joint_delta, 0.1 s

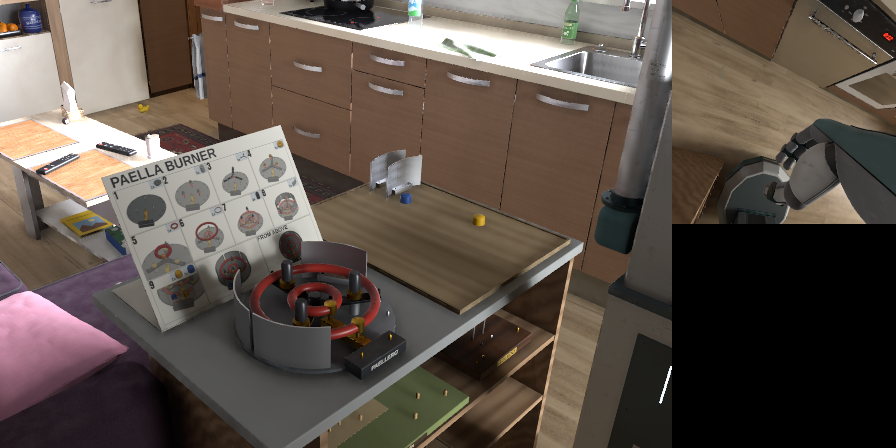R joints -26 36 94 58 48, 480 239 159, -65 19 -73, 65 -35 -67, 29, tips 16 25 124, 21 69 125, 4 69 125. Torso joints 653. Base. Camera -1196 -250 751, 61 64 -46, 72 -69 1

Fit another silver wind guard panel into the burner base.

R499498502499501501t500499500i500501500m500500500 B504500501
